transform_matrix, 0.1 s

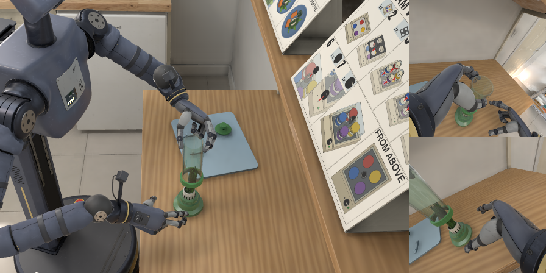R 489 -186 104, 25 78 -58, 95 -30 0, 96, tips 15 -9 124, 23 101 126, 6 102 125, -10 40 66, -22 39 59. L 523 -75 266, 15 -80 -58, -98 -18 0, 52, tips 14 -13 124, 24 -80 125, 6 -80 125, -10 -43 56, -22 -41 51. Base. Camera 730 -928 1175, -14 70 -70, 96 27 7
right matrix: 0.173 0.953 0.250 0.489 0.549 -0.303 0.779 -0.186 0.818 0.003 -0.576 0.104; gripper: 0.096; thumb: 0.015 -0.009 0.124; index: 0.023 0.101 0.126; middle: 0.006 0.102 0.125; ring: -0.010 0.040 0.066; little: -0.022 0.039 0.059
left matrix: 0.111 -0.983 0.148 0.523 -0.573 -0.185 -0.798 -0.075 0.812 0.004 -0.584 0.266; gripper: 0.052; thumb: 0.014 -0.013 0.124; index: 0.024 -0.080 0.125; middle: 0.006 -0.080 0.125; ring: -0.010 -0.043 0.056; little: -0.022 -0.041 0.051
base: 0.000 0.000 0.000

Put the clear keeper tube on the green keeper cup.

right matrix: 0.172 0.953 0.250 0.488 0.549 -0.303 0.779 -0.186 0.818 0.003 -0.576 0.104; thumb: 0.015 -0.010 0.123; index: 0.023 0.103 0.125; little: -0.021 0.039 0.059
left matrix: 0.111 -0.983 0.148 0.520 -0.573 -0.184 -0.799 -0.076 0.812 0.004 -0.583 0.227; gripper: 0.038; thumb: 0.018 -0.054 0.112; index: 0.021 -0.059 0.121; middle: 0.005 -0.059 0.118; ring: -0.010 -0.044 0.056; little: -0.021 -0.042 0.051
